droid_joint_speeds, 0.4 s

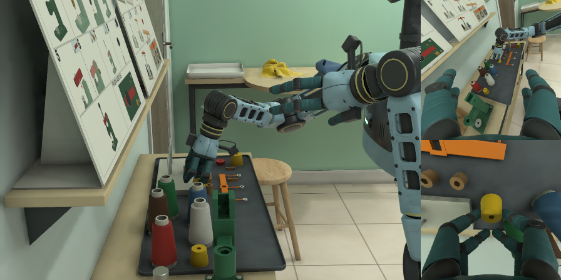R joints 46 34 -45 102 43 -93 -52, 551 -162 73, 36 5 -93, -13 99 1, 29, tips 18 -21 131, 19 23 131, -19 10 127, -19 -9 127. L joints 23 45 39 138 -67 99 -109, 333 230 383, 48 -77 -42, -87 -39 -29, 112, tips 19 66 131, 19 -66 131, -19 -66 131, -19 66 131. Torso joints 630. Base. Camera 519 1091 621, -1 -94 -33, -100 2 -2

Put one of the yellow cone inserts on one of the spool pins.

[0.24, 0.13, 0.20, -0.35, 0.12, -0.11, -0.11, 0.87, 0.000, 0.000, 0.000, 0.000, 0.000, 0.000, 0.000, 0.000, 0.000, 0.000, 0.000, 0.000, 0.00, 0.00, 0.00, 0.00, 0.00, 0.00, 0.00, 0.00, 0.000, 0.000, 0.000, 0.000, 0.000, 0.000, 0.000, 0.000, 0.000, 0.000, 0.000, 0.000, 0.000, 0.000, 0.000, 0.000]
